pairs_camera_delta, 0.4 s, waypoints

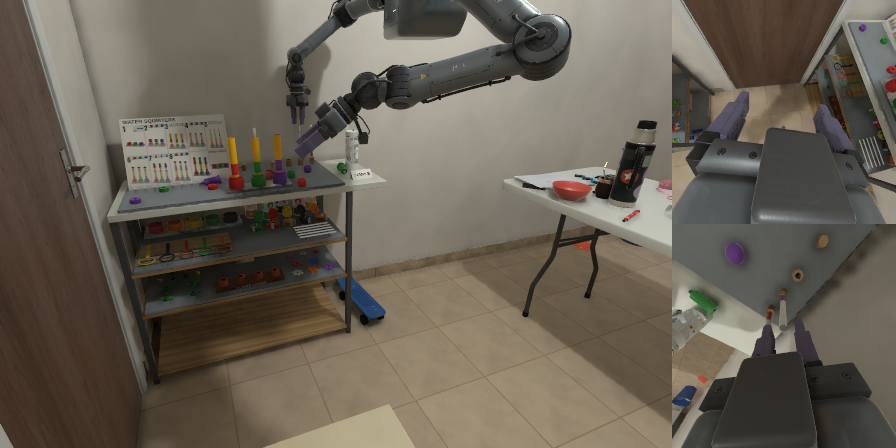R -182 -494 1786, 0 91 41, -93 -14 33, 30. L -85 -194 927, -78 59 21, -6 -41 91, 94. Base. Camera 1326, 0 -91 -41

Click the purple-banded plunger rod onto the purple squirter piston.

R: position x=+1 y=+30 z=+13 rotation rx=+0.0 ry=+0.1 rz=-0.1 grip=-30 | base forward=+0 left=+0 turn_left=+0.0
